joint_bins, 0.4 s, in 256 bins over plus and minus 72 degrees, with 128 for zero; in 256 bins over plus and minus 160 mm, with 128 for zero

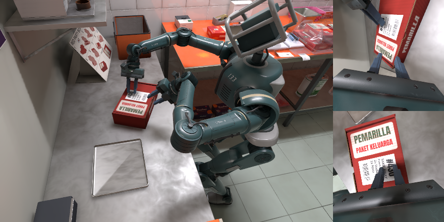R joints 98 17 -97 60 -62 70 -45, 590 -14 901, 4 46 -89, 100 -9 0, 25. L joints 101 37 -93 131 -129 87 1, 460 83 945, 75 -7 -66, -65 6 -75, 35. Torso joints 268. Base. Camera 339 788 1588, 5 -70 -71, -99 -11 3

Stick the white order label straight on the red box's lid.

133 140 126 158 124 121 146 58 135 154 133 117 161 118 90 116 128 128 128 128
